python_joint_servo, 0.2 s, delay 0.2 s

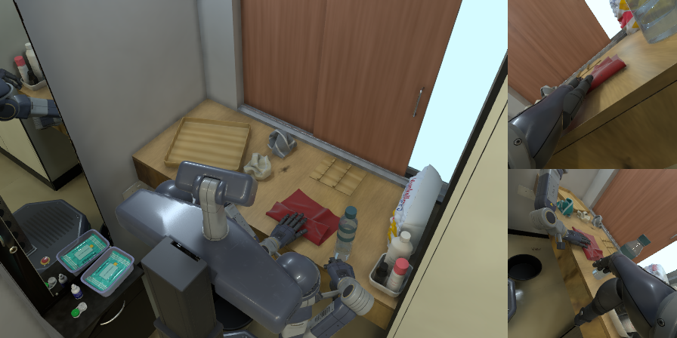R joints -52 -14 100 137 72 -111 -45, 287 -234 933, 15 14 -98, 71 67 21, 96, tips 15 -12 123, 21 106 124, 4 106 125, -13 107 122, -28 104 102. L joints 17 57 -129 93 -15 -86 122, 462 24 754, 48 -1 -88, -88 0 -48, 30, tips 56 -104 74, 27 -143 97, 4 -154 102, -17 -145 98, -40 -123 85. Torso joints 552. Base. Camera -453 -498 2235, 55 43 -72, 60 -80 -1
right.servo_j([-0.901, -0.241, 1.741, 2.385, 1.259, -1.943, -0.791])
right.gripper.move(0.096)
right.move_thumb(0.015, -0.012, 0.123)
right.move_index(0.021, 0.106, 0.124)
right.move_middle(0.004, 0.106, 0.125)
right.move_ring(-0.013, 0.107, 0.122)
right.move_little(-0.028, 0.104, 0.102)
left.servo_j([0.290, 1.003, -2.260, 1.628, -0.266, -1.497, 2.123])
left.gripper.move(0.030)
left.move_thumb(0.056, -0.104, 0.074)
left.move_index(0.027, -0.143, 0.097)
left.move_middle(0.004, -0.154, 0.102)
left.move_ring(-0.017, -0.145, 0.098)
left.move_little(-0.040, -0.123, 0.085)
torso.move(0.552)
base.move(0.000, 0.000, 0.000)

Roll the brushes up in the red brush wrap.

right.servo_j([-0.904, -0.243, 1.742, 2.385, 1.260, -1.942, -0.789])
left.servo_j([0.290, 1.003, -2.258, 1.625, -0.259, -1.491, 2.119])
left.gripper.move(0.029)
left.move_thumb(0.056, -0.103, 0.074)
left.move_middle(0.004, -0.151, 0.105)
left.move_ring(-0.018, -0.145, 0.098)
